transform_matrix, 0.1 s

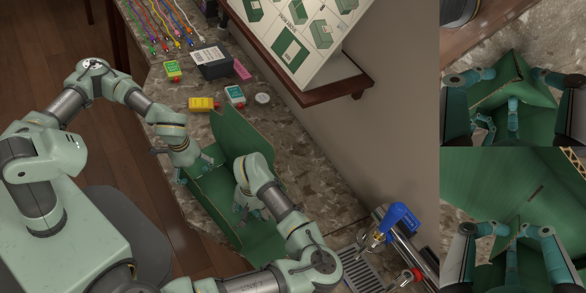R 502 -117 29, 17 -1 -99, 3 100 0, 0, tips 0 -13 130, 2 3 133, -8 2 133. L 463 90 48, 25 -11 -96, 34 94 -2, 62, tips 0 42 142, 34 -20 140, -31 -18 136. Base. Camera -51 -444 1075, 48 41 -77, 71 -70 7
right matrix: -0.985 0.028 0.169 0.502 0.028 1.000 -0.005 -0.117 -0.169 0.000 -0.986 0.029; gripper: 0.000; thumb: 0.000 -0.013 0.130; index: 0.002 0.003 0.133; middle: -0.008 0.002 0.133
left matrix: -0.907 0.338 0.250 0.463 0.321 0.941 -0.106 0.090 -0.271 -0.016 -0.962 0.048; gripper: 0.062; thumb: 0.000 0.042 0.142; index: 0.034 -0.020 0.140; middle: -0.031 -0.018 0.136
base: 0.000 0.000 0.000

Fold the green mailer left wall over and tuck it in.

right matrix: -0.988 0.031 0.149 0.499 0.030 1.000 -0.005 -0.117 -0.149 0.000 -0.989 0.019; gripper: 0.013; thumb: 0.000 0.003 0.120; index: -0.019 -0.011 0.108; middle: 0.016 -0.010 0.109
left matrix: -0.890 0.379 0.253 0.462 0.362 0.926 -0.109 0.098 -0.276 -0.006 -0.961 0.032; gripper: 0.054; thumb: 0.000 0.036 0.141; index: 0.029 -0.017 0.139; middle: -0.028 -0.016 0.136
